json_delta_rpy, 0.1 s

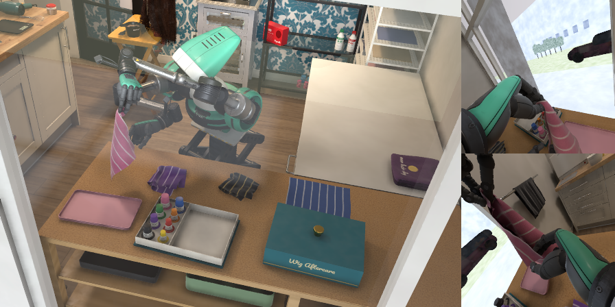R 638 80 1004, 83 47 -31, 49 -87 0, 22, tips 14 29 124, 24 65 125, 6 65 125, -10 40 66, -22 39 60. L 673 64 1167, 51 30 -81, -31 -81 -50, 0, tips 15 -39 125, 24 -48 125, 5 -49 126, -10 -43 56, -22 -42 51. Base. Camera 1556 1143 1993, -67 -46 -59, -60 79 7

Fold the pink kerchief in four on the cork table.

{"right": {"grip": 0.22}}
